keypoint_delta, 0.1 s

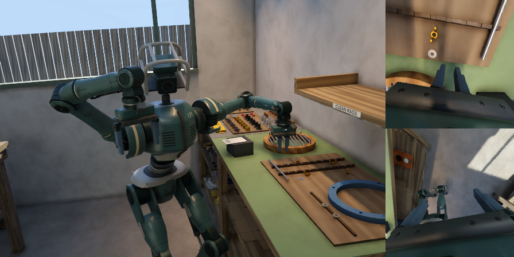R -186 308 902, 0 100 0, -80 0 -60, 110. L 415 563 1451, 0 100 -1, -100 0 -4, 22. Base. Camera 623, -2 28 96, 100 7 0

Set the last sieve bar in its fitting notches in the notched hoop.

R500500500 L480501450500500498500501501 B500500500
